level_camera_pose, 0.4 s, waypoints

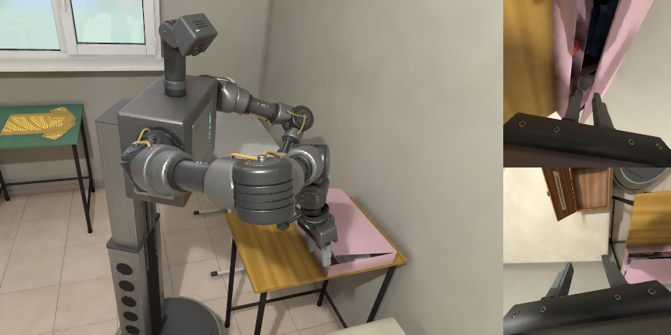R 240 679 688, 26 97 -2, -42 13 90, 53. L 295 923 1148, 80 60 -7, 60 -78 19, 20. Base. Camera 1049, 5 53 85, 100 -9 0
R560670422526597498458513590053 L574731537580560493560422519020 B500500500

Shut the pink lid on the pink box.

L572741537582557494557420518026
